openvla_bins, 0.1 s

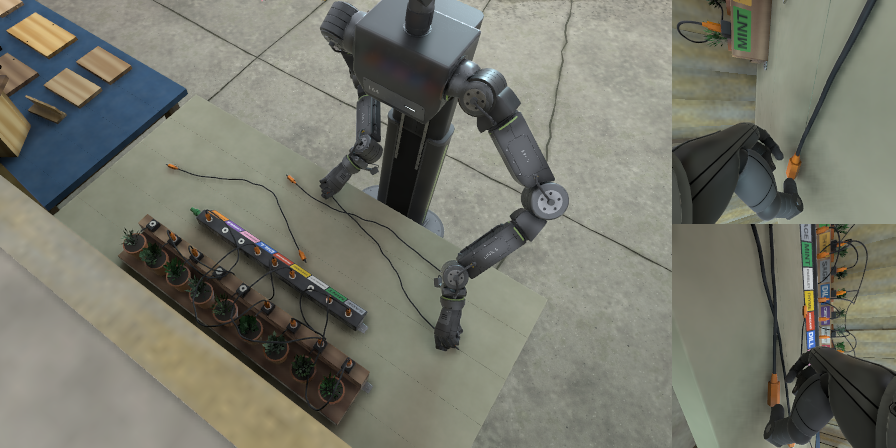R -35 -116 1568, -59 16 79, -41 79 -46, 18, tips 14 18 90, 14 61 92, 5 36 62, -8 33 55, -18 33 50. L 321 327 1313, 47 76 44, 68 -63 36, 15, tips 14 -20 91, 14 -59 91, 5 -36 62, -8 -34 55, -18 -33 50. Base. Camera 1314, 0 -50 -87

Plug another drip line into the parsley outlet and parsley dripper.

128 129 130 128 128 129 58 128 128 128 128 128 128 128 128 128 128 128 128 128 128 128 128 129 130 128 128 128 48 128 128 128 128 128 128 128 128 128 128 128 128 128 128 128 128 128 128
